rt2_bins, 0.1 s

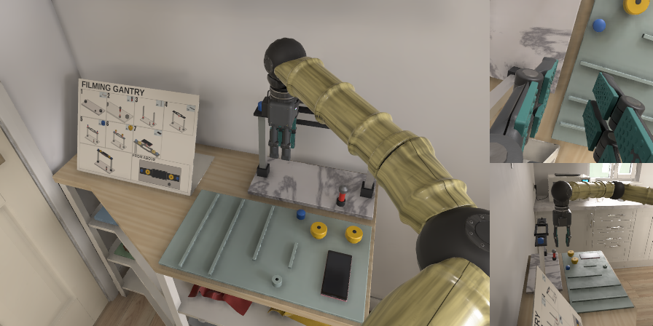R 838 47 217, 1 0 -100, -97 -26 -1, 38. Camera 232 -277 765, 61 44 -66, 56 -83 -5

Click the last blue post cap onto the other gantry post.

0 126 119 112 128 128 128 168
